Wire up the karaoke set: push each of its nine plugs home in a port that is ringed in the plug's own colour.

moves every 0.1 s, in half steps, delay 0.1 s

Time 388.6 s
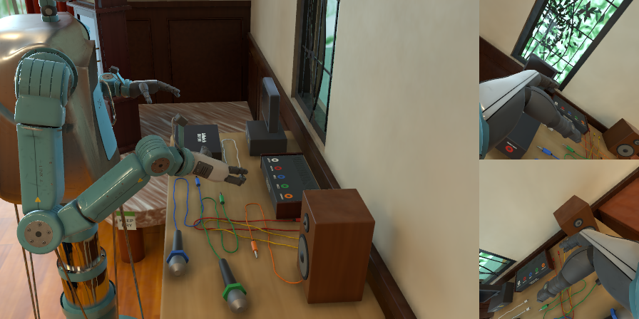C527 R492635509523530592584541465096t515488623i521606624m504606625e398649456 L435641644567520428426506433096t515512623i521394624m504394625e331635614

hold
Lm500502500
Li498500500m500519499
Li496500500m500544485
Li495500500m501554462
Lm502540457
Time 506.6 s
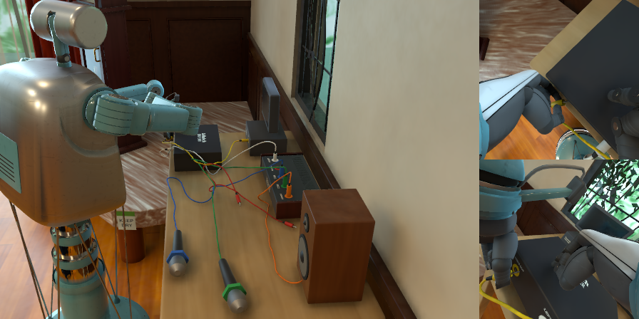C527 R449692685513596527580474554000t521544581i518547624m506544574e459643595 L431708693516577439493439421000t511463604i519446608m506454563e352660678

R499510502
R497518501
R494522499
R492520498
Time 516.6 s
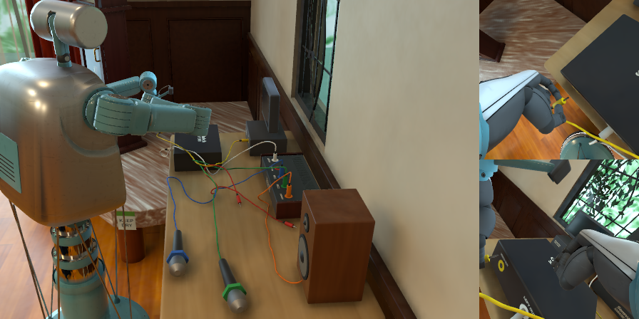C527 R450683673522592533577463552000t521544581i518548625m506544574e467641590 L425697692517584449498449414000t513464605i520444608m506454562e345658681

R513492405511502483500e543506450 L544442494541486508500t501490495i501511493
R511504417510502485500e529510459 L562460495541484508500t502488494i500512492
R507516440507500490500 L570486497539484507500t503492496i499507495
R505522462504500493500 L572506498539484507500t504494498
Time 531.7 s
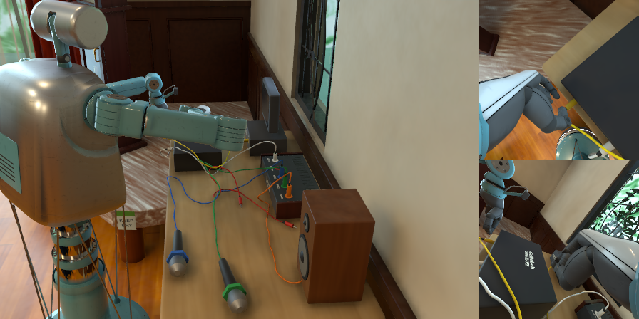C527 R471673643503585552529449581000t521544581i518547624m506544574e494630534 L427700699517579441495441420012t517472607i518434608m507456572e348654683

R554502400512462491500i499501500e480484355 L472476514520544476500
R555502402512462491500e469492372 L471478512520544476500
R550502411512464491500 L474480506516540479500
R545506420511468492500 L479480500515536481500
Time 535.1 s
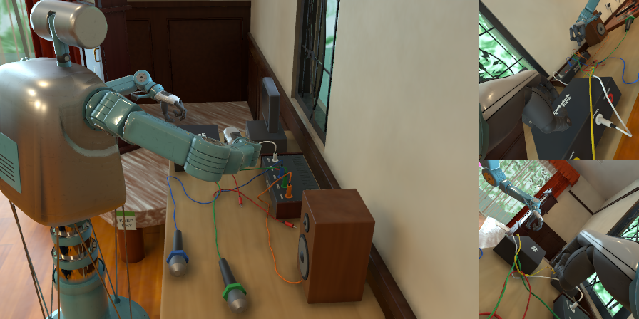C527 R492673605485576563482436574000t521544580i518546624m506544574e483627496 L442680678531592477415538536014t517473607i517432608m507457574e340658681

hold
Lt502499500i499499501m500500501
Lt521489503i499485507m499500512
Lt540471497i501462509m498480541
Lt544454485i503437494m497430548
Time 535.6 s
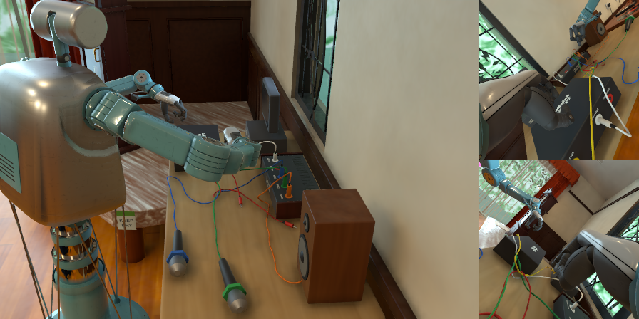C527 R492673605485576563482436574000t521544580i518546624m506544574e483627496 L442680678531592477415538536013t539463610i516414616m505455592e340658681

Lt526444471i507446485m499398517
Lt498448468i509470484m500418489
Lt489468479i507489491m501462481
Lt493487490i503498498
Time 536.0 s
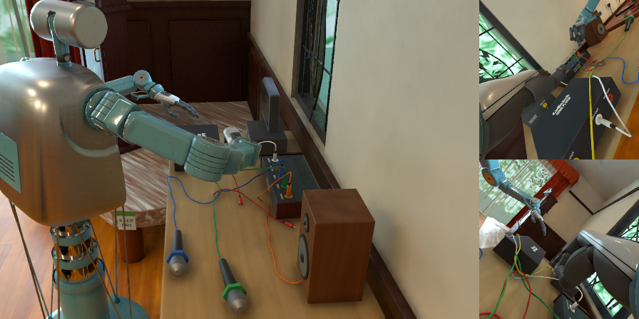C527 R492673605485576563482436574000t521544580i518546624m506544574e483627496 L442680678531592477415538536030t565404579i524362602m504357612e340658681

Lt499503502i496515514m500514509
Lt496519512i491547527m499557517
Lt485534514i492576523m501593490
Lt472542505i496573509m502581457
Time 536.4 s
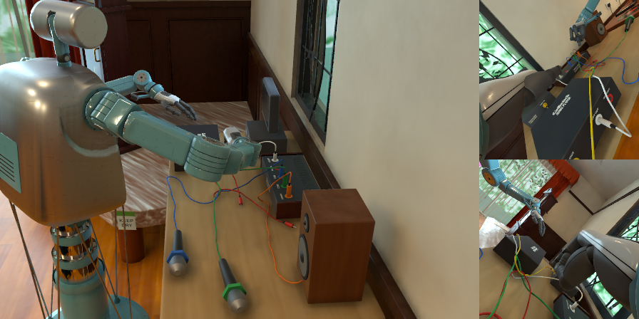C527 R492673605485576563482436574000t521544580i518546624m506544574e483627496 L442680678531592477415538536002t556410585i519391623m504394626e340658681

Lt469540494i500542499
Lt478525493m500510474
Lt489513496i500503499m501501491
Lt497503499i500503499m501500495
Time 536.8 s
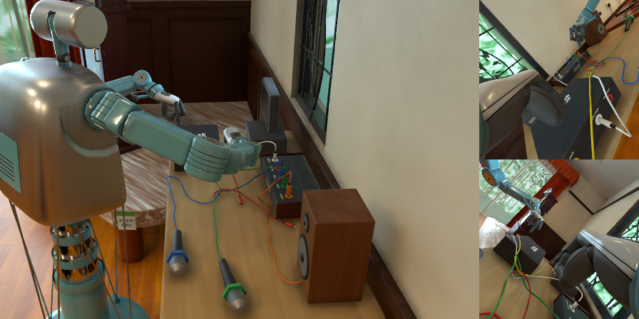C527 R492673605485576563482436574000t521544580i518546624m506544574e483627496 L442680678531592477415538536000t523454582i517448626m506456577e340658681

Rt500500501i499503501 Lt498502498i500504499
Rt500501510i498515504
Rt498488533i497535505 Lt498501499
Rt495461542i498544502
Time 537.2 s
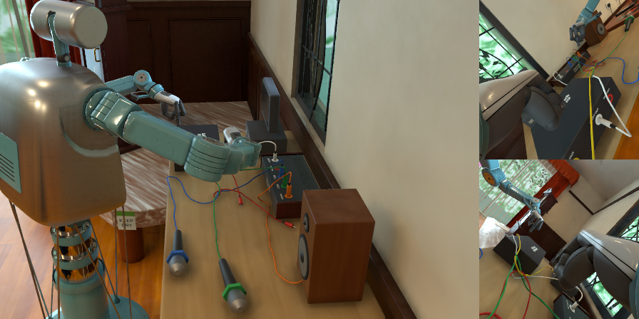C527 R492673605485576563482436574000t521545587i516555627m506544574e483627496 L442680678531592477415538536000t522455580i517451625m507456575e340658681

Rt495445529i500543496 Li500501500
Rt497459510
Rt499478498
hold
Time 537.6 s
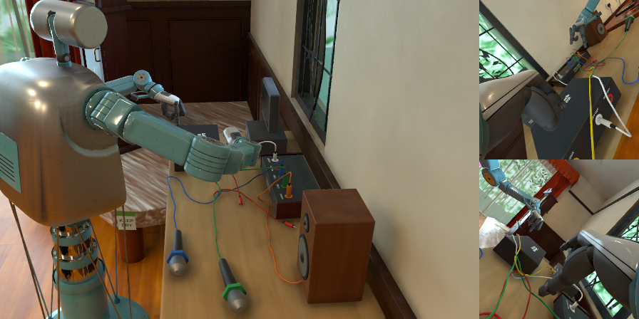C527 R492673605485576563482436574066t516493624i515603625m506544574e483627496 L442680678531592477415538536000t521456580i517453624m507456575e340658681

hold
Ri500501500
R501502498499494497500t500509501i500495501
R506506494498488492500
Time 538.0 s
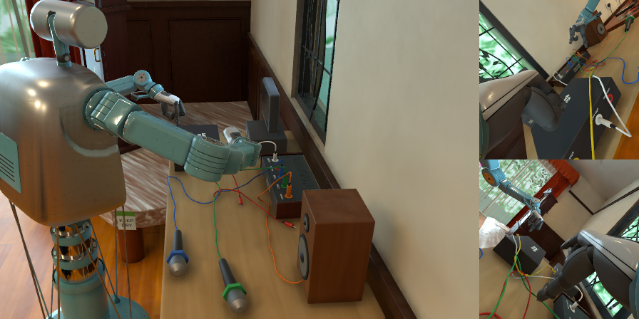C527 R492673604484577562480436574067t515491623i515603625m506544574e483627496 L442680678531592477415538536000t521456580i517453624m507456575e340658681

R512514491496480486500t500512501i500492501
R513522489495470484500t500510497i500492499
R512528491494464478500t500512491
R512532491494460474500t500513483i500497497
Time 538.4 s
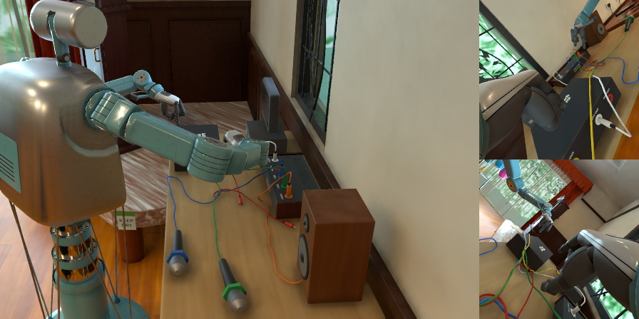C527 R494677602482581557459442570045t516507621i515589626m506544574e485630500 L442680678531592477415538536000t521456580i517453624m507456575e340658681

R513534489492456473500t500509486i499494490
R511536488492456473500t500510491i500489482
R510536490492456473500t501511497i501490485
R509536491492456473500t501510499i501491492
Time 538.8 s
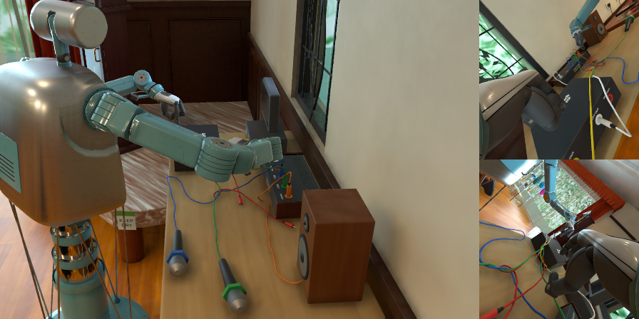C527 R497684600482586548432454557028t516519607i515579612m506544574e487633507 L442680678531592477415538536000t521456580i517453624m507456575e340658681

R510536494492456473500t501503499i502490498
R508536493493456471500t501504500
R509538491493456471500i501495500
R509536491492456473500t500498500i500498499
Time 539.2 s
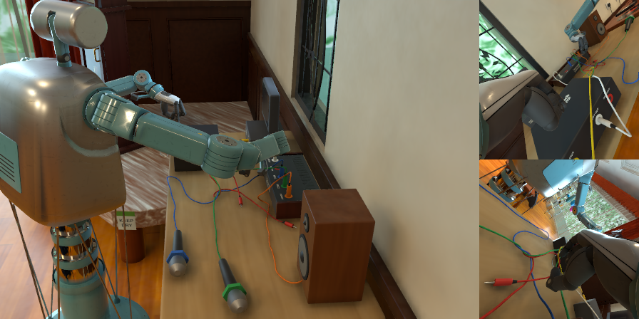C527 R499692598486591538410472533015t517526607i517569608m506544574e490636518 L442680678531592477415538536000t521456580i517453624m507456575e340658681

R509536491492456473500t500504497i501490496m500500498
R507538490493456471500t500500499i500498500m501500500
R507538490494460474500t500503499i500496500m500500499
R507536492494468481500t501510497i501492497m500500498
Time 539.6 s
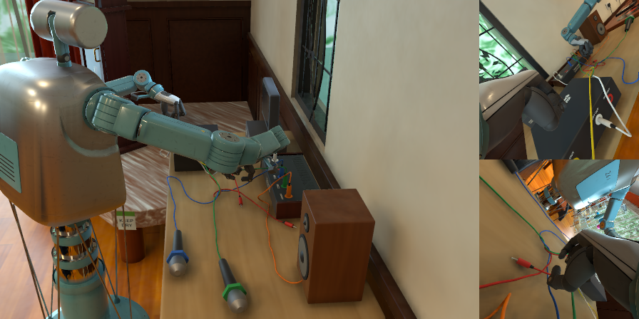C527 R501700595494595530400492504010t517528605i518563606m507544573e492637526 L442680678531592477415538536000t521456580i517453624m507456575e340658681

R507536492495480488500t500500501i500502501m500500501
R507538490497492494500i499505502m500500502
R506528494499498497500
R504514497
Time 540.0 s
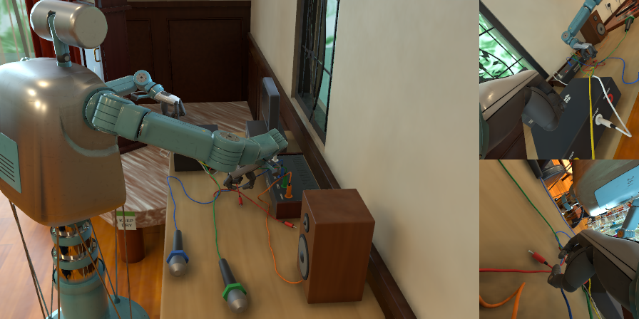C527 R502708593497596527400500491010t517529606i518565608m506543574e492640531 L442680678531592477415538536000t521456580i517453624m507456575e340658681

hold
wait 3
R500504491498500499500
R501512482496502500500
R500520479493502501500
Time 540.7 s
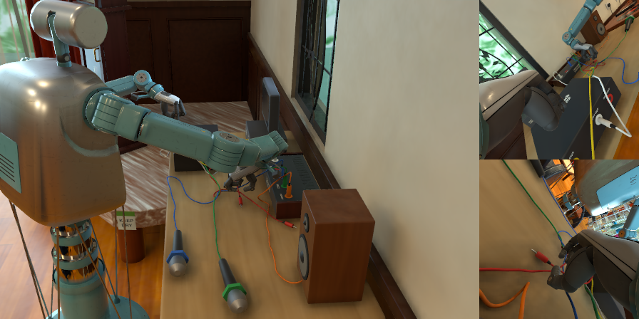C527 R503708593498596527400500491011t517528606i517565608m506544574e491640531 L442680678531592477415538536000t521456580i517453624m507456575e340658681

R501526482493502501500
R499528488496500500500
R500524491498500499500t500503500i500497500
R500518496t500505500i500495500
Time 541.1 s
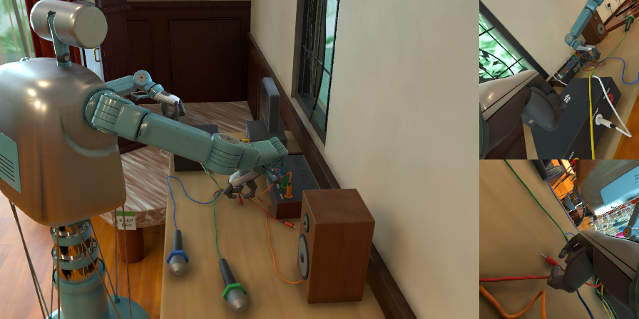C527 R503714589498597523400500492011t517529606i517565608m506544574e491642530 L442680678531592477415538536000t521456580i517453624m507456575e340658681

R501514498i501495500
Ri501495500
Ri501495500
Rt500502500i500495500
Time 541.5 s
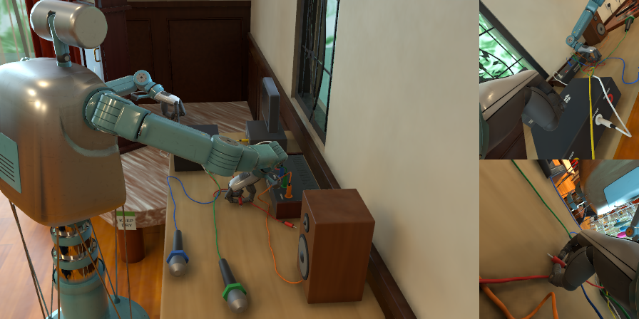C527 R503716588498597523400500492004t517533606i518560608m506544574e491642531 L442680678531592477415538536000t521456580i517453624m507456575e340658681

Rt500500499i500498499
Rt501507497i501492496m500500498
Rt502513493i503488492m500500497
Rt502514493i503487492m500500497
